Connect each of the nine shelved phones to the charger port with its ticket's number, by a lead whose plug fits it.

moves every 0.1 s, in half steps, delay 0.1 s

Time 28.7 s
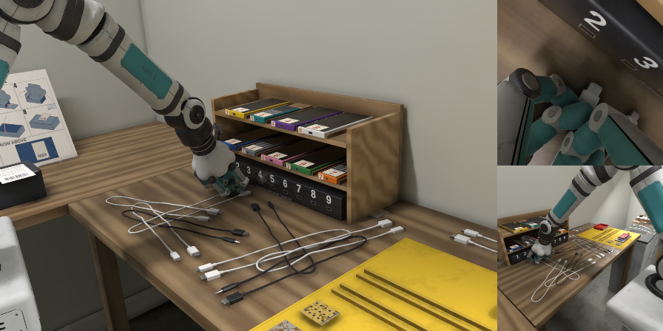C520 R480615525530589535542521412014t500485633i479507591m509513631r514500615l510490616e411493444

R498494495
R498476495
R501462498
R499460497
R499474497
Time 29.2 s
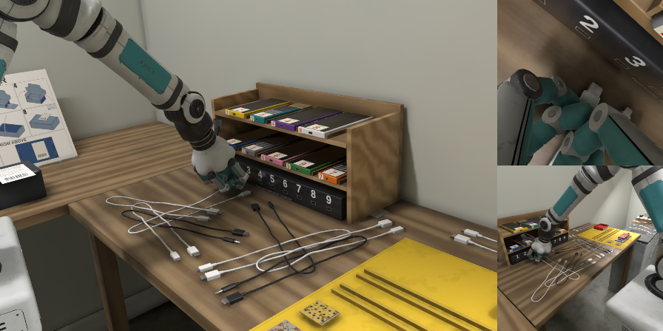C520 R480610525530589535542520411014t500486633i479507591m508514631r514500615l510490616e409491441

Rt500509493
Rm496491493
Rt500508494
R500494500m496492493
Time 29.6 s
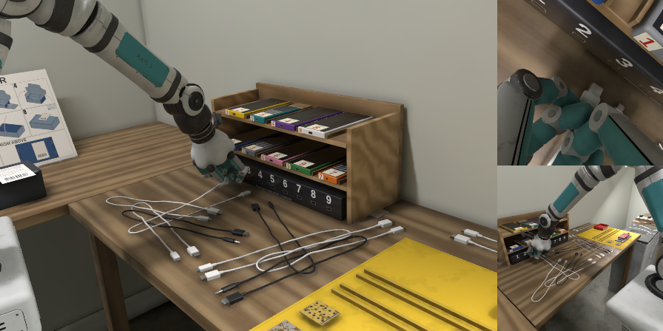C520 R480608525530589534542520411014t500486633i479507591m508515631r514500615l510490616e409491441

R503484502503502495500
R510472503506506490500
R517464507509510484500
R522464510508512482500
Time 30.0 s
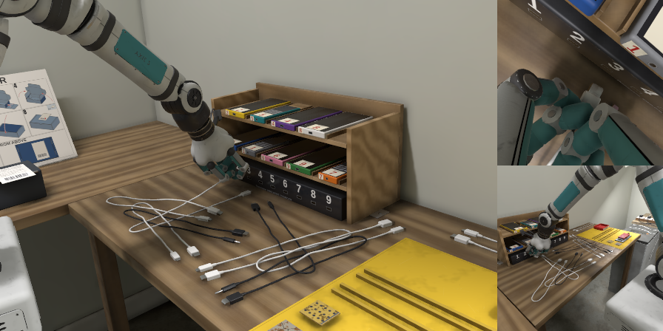C520 R482604526536586536540521411014t500487633i479507591m508515632r514500615l510490616e407490439

R517484510507508488500
R510510506
R504528500501502498500
R501532498
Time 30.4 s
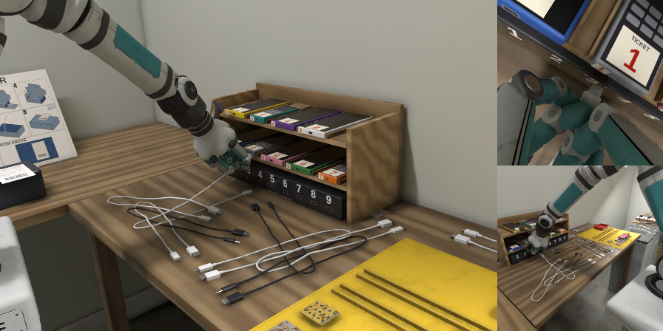C520 R485602528543582537538521410014t500487633i479507591m508515631r514500615l510490616e407490440

R499532497
R499532497
R499528497
R499518497
